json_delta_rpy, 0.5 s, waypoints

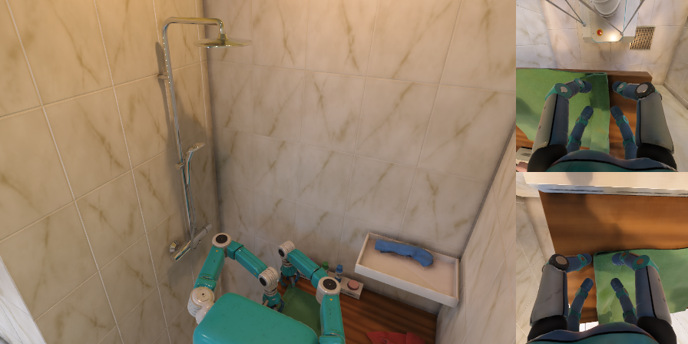R 494 58 48, 0 -13 -99, -71 -70 9, 43, tips 0 -29 123, 28 0 123, 0 28 123, -28 0 123. L 298 56 47, 0 -14 -99, -70 71 -11, 44, tips 0 29 123, 28 0 123, 0 -28 123, -28 0 123. Base. Camera -615 -357 1357, 77 42 -49, 47 -88 0

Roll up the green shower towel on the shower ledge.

{"right": {"position": {"x": -5.8, "y": 1.0, "z": -30.6}, "grip": 0.35, "thumb": {"thumb_x": 0.0, "thumb_y": -0.2, "thumb_z": 0.0}, "index": {"index_x": 0.3, "index_y": 0.0, "index_z": 0.1}, "middle": {"middle_x": 0.0, "middle_y": 0.3, "middle_z": 0.1}, "ring": {"ring_x": 0.2, "ring_y": 0.0, "ring_z": 0.1}}, "left": {"position": {"x": -1.8, "y": -3.3, "z": -31.0}, "index": {"index_x": -0.1, "index_y": 0.0, "index_z": 0.1}, "middle": {"middle_x": 0.0, "middle_y": -0.3, "middle_z": 0.1}, "ring": {"ring_x": 0.1, "ring_y": 0.0, "ring_z": 0.1}}}
